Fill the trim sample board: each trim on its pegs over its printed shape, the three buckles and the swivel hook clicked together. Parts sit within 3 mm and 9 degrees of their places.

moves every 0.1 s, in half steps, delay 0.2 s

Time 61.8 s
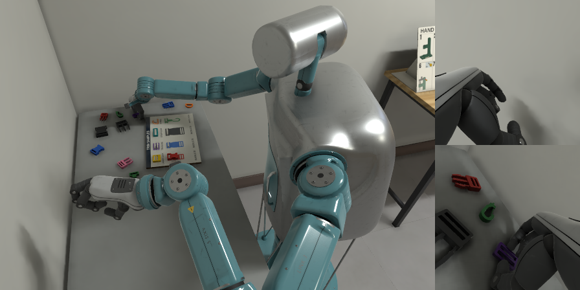C542 R417715530500600500444500583010t518528606i518564607m506544571e504670514 L438638351443582500582557500023t517480606i517427607m507457574e520637290

R510460484500490500500m500500497
R521474459500474500500
R538488429500454500500m500500497
R553494400498436499500
R563498382499424497500m500500497
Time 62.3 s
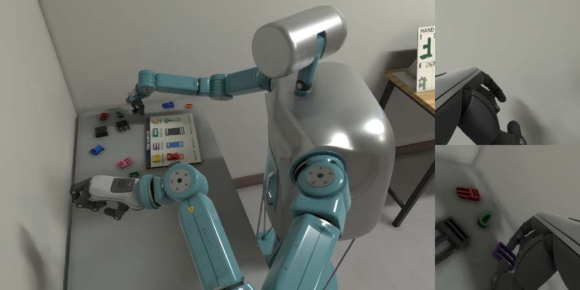C542 R420706524500600501433499574010t518529607i518564608m506544567e510671520 L437638351443582500582557500023t517480606i517427607m507457574e520637290

R566500375499418497500e554508534
R566502375498420499500e543502528
R565502379498422499500m500501499e531502520
R554506396499434497500e517502510
R537510426498454499500
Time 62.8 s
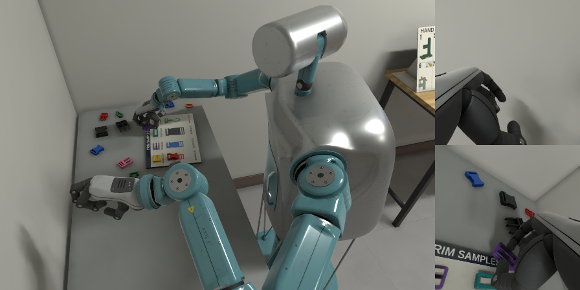C542 R436706493500600501401500514010t518529607i518564608m506544563e522674527 L438638351443582500582557500023t517480606i517427607m507457574e520637290

R521514459498472499500
R510516484
R501514496
R498508499
hold
